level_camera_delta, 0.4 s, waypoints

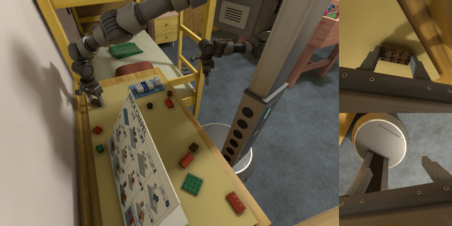R 234 644 930, 18 98 0, 14 -3 99, 110. L -409 638 705, 0 100 0, -89 0 45, 62. Base. Camera 665, -1 72 69, 100 1 0

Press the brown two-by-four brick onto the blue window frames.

L511485505500503500490 B500500500
